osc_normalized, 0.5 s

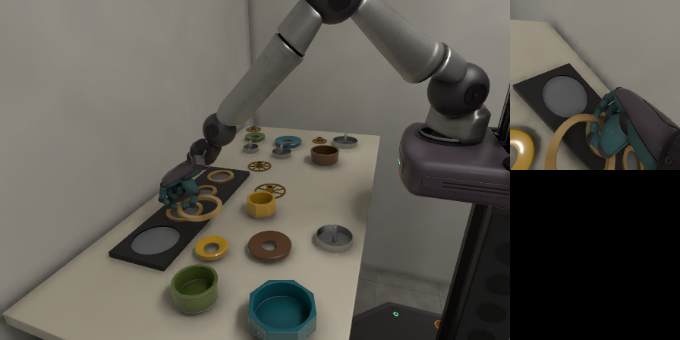R 651 255 54, 1 1 -100, 96 28 1, 1, tips 18 34 106, 19 56 108, 7 44 63, -10 42 56, -22 41 52. Base. Camera 191 835 490, 36 -83 -42, -93 -38 -5

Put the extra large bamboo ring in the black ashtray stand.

[0.335, 0.431, -0.181, 0.000, -0.006, 0.039, 1.00, 0.000, 0.000, 0.000, 0.000, 0.000, 0.000, 0.000, 0.000, 0.000, 0.000, 0.000, 0.000, 0.000, 0.000, 0.000, 0.000, 0.000, 0.000]
